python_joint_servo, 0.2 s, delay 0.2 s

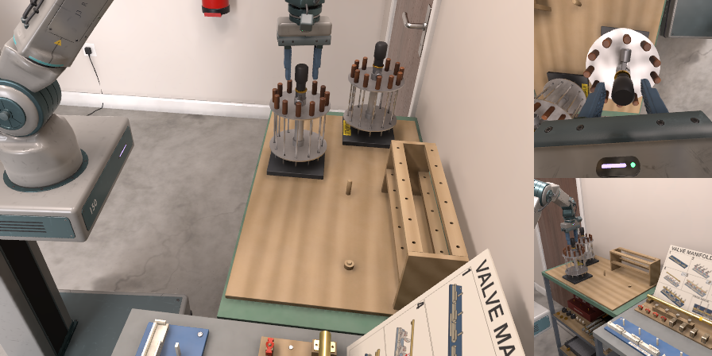R joints -2 36 31 82 -19 67 120, 588 215 254, 0 0 -100, -99 -10 0, 50. Torso joints 542. Camera 554 -733 691, -4 79 -61, 100 5 0
arm.servo_j([-0.031, 0.627, 0.549, 1.440, -0.338, 1.170, 2.095])
arm.gripper.move(0.050)
torso.move(0.542)

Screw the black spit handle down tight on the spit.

arm.servo_j([-0.011, 0.600, 0.587, 1.390, -0.336, 1.251, 2.087])
